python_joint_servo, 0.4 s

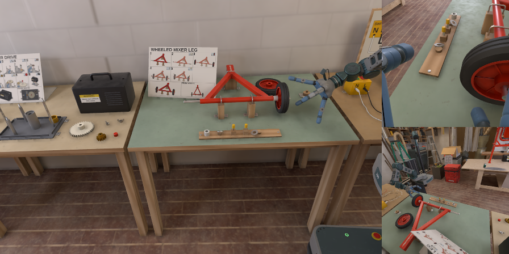R joints 102 -21 41 108 -72 20 70, 376 -424 133, 86 29 -43, -6 -77 -63, 117, tips 0 -67 158, 124 0 138, 0 69 158, -124 0 138. Torso joints 566. Base. Camera 756 777 875, 11 -79 -60, -99 -9 -6
arm.servo_j([1.774, -0.366, 0.723, 1.881, -1.248, 0.352, 1.217])
arm.gripper.move(0.117)
arm.move_thumb(0.000, -0.067, 0.158)
arm.move_index(0.124, 0.000, 0.138)
arm.move_middle(0.000, 0.069, 0.158)
arm.move_ring(-0.124, 0.000, 0.138)
torso.move(0.566)
base.move(0.000, 0.000, 0.000)

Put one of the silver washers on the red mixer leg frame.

arm.servo_j([1.646, -0.545, 0.375, 1.977, -0.988, 0.604, 1.170])
arm.gripper.move(0.081)
arm.move_thumb(0.000, -0.048, 0.158)
arm.move_middle(0.000, 0.050, 0.158)
